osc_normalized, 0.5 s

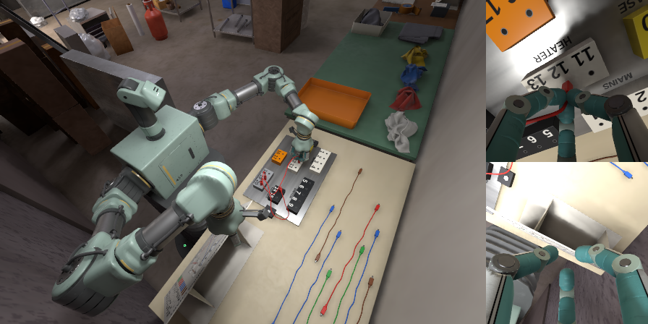R 435 -122 369, 0 0 -100, -1 -100 0, 23, tips 0 -20 147, 17 10 146, -17 9 146. L 419 404 80, 1 -3 -100, 1 100 -3, 1, tips 0 8 145, 8 -5 145, -7 -5 145. Base. Camera 623 -236 947, -40 44 -80, 82 56 -10

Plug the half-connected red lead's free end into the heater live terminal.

[0.000, 0.000, 0.000, 0.000, 0.000, 0.000, 0.68, 0.000, 0.000, 0.000, 0.000, 0.000, 0.000, 0.000, 0.000, 0.000, 0.001, 0.005, 0.249, 0.000, 0.000, 0.000, 0.67, 0.000, 0.094, 0.028, 0.099, -0.059, 0.038, -0.097, -0.056, 0.037, 0.000, 0.000, 0.000]
